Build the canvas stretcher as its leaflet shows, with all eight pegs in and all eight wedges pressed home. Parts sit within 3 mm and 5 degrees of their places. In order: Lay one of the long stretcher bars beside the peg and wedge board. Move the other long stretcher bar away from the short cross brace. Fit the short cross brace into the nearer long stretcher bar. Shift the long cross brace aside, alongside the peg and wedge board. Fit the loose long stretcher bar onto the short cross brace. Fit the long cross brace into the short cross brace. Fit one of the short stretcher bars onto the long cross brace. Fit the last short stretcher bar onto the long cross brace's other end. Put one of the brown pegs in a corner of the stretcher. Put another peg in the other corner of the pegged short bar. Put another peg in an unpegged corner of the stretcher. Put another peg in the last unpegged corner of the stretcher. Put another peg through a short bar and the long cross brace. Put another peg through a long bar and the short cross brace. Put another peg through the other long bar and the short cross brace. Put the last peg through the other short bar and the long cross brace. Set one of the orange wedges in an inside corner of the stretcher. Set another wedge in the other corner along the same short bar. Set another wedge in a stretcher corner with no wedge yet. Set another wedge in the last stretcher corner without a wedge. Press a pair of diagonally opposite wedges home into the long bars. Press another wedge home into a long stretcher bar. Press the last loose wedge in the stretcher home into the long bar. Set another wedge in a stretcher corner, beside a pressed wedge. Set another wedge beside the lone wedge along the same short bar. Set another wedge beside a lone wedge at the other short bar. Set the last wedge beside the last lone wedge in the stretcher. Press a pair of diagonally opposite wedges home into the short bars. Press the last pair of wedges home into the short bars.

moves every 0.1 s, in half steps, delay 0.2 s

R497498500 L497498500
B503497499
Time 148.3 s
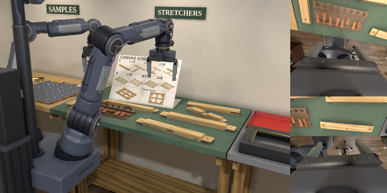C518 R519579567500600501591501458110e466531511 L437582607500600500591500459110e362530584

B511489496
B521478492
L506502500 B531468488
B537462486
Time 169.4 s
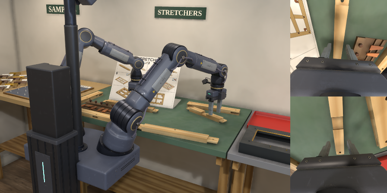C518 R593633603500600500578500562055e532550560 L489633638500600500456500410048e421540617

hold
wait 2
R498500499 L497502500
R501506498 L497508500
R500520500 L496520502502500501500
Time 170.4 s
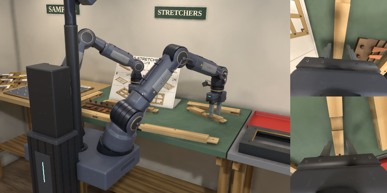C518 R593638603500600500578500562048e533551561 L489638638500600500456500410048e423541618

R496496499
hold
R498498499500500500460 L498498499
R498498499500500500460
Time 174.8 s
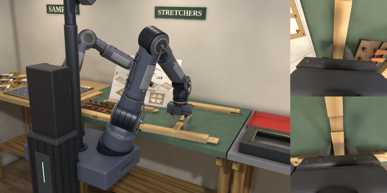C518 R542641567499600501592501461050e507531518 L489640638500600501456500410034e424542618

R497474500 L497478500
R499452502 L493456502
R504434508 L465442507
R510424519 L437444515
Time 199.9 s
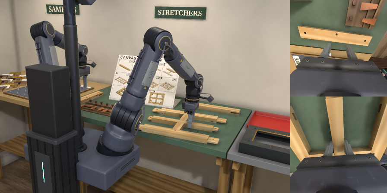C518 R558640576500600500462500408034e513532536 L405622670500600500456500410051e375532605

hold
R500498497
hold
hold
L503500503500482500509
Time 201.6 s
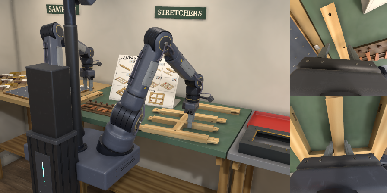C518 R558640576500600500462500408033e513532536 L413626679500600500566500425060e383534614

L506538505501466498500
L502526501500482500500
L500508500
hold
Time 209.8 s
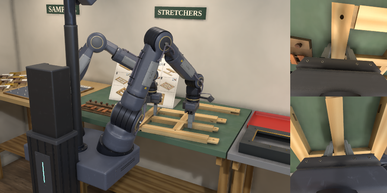C518 R558640575500600500462500408033e513532536 L509641608500600500593500462045e441544601

L510500495
L508500496
L503500497
hold
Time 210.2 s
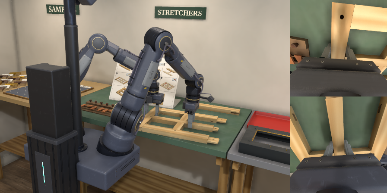C518 R558640575500600500462500408033e513532536 L511641607500600500593500462045e442545601

hold
L498498499500500500500
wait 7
R496498499500502500517 L497498500500500500516
hold
hold
L498498499
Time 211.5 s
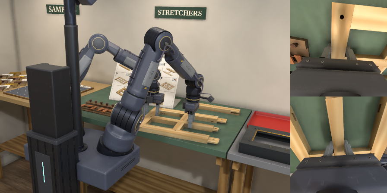C518 R558640575500600500461500408033e512532536 L511641607499600500593501462045e442545601

hold
hold
hold
hold
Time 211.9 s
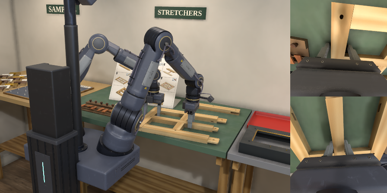C518 R558640575500600500461500408038e512532536 L511641607499600500593500462061e442545601

hold
R498482499 L498482499500500497500
R500462500 L497460500
R506444521501500498500 L475444511
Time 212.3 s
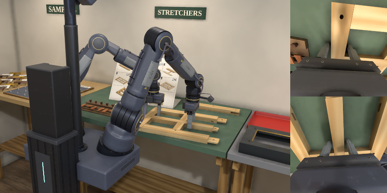C518 R558639575499600500461499408050e512532535 L511639607500600499593500462061e442544601

R520440548500500497500 L448440527
R532458577497502495500 L422456546
R540478599496502492500 L403476559
R545492608496502492500 L393488564
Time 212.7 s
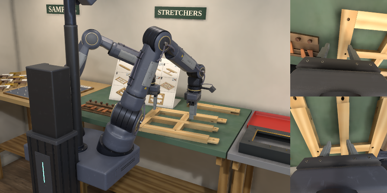C518 R562629582501600500461500408050e511531534 L504629611501600500593499462061e434540601

R546498607498502493500 L392490563
R547500605498502493500 L392492560
R547498605499502492500 L392492560
R548498608499502492500 L392492563
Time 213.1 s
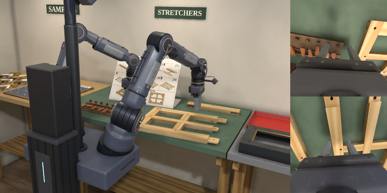C518 R573627609507600496459499409050e517540561 L478626627501600499593499462061e411532606

R547500605498502490500 L393494562
R546504601498502490500 L393494562
R542506593498502493500 L396492559
R533516572500502494500 L396492559
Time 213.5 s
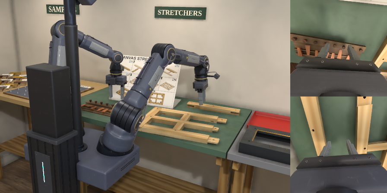C518 R584628632513599494458500409050e522556580 L455625640501600499593499462061e393530606

R524528552 L396492561
R514520527 L394494560500500503500
R505510510 L392492563
L393492562502500501500
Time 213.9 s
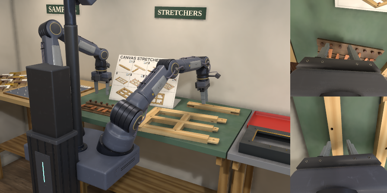C518 R589632645515599493457500410050e528574590 L432624654501600499593499462061e382530604

L394492560
L405494553
R500498497 L428496542
L458496525
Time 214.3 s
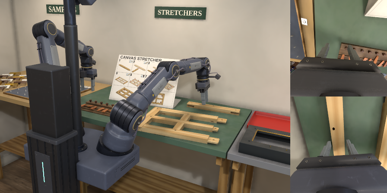C518 R589633645515599493457500410050e528574590 L410622667500600500593499462061e377531603

hold
hold
hold
hold
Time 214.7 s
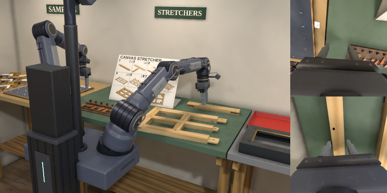C518 R589633645515599493457500410050e528574590 L404622670500600500593500462061e377531604

hold
L503500497
hold
hold
hold
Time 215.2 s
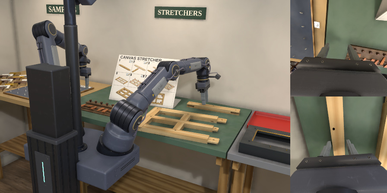C518 R589633645515599493457500410050e528574590 L405622670500600500593500462061e377531604

R500498497498500499509
hold
hold
hold
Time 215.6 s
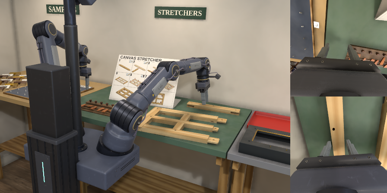C518 R589632645516598492457500410055e528574590 L405622670500600500593500462061e377531604

R498500499
R498504499
R500514500
R500532500
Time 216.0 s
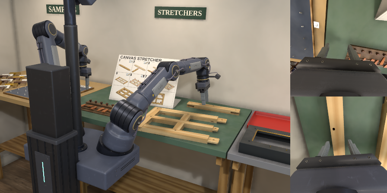C518 R589633645516598492457500410059e528574591 L405622670500600500593500462061e377531604

R498540499
R500524497
hold
hold
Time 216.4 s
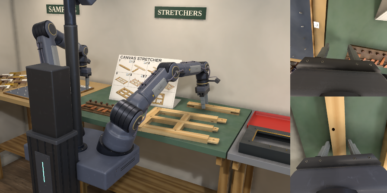C518 R590640645516598492457500410059e528576591 L405622670500600500593500462061e377531604

hold
hold
R497498497501502498460
R497498497501502498460
R498498499500500500460
